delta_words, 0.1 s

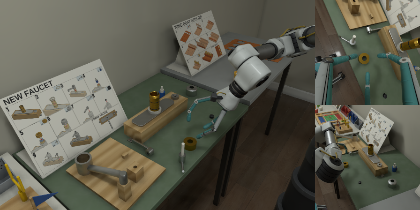R 153 617 764, -51 85 13, 4 -13 99, 73, tips 0 -43 200, 37 21 199, -37 22 199. Base. Camera 718, 0 56 83, 100 0 0

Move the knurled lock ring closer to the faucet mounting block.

R left 4 down 4 away 1 tipnear 1 tipright 3 close 5t500503500i496498500m504497500
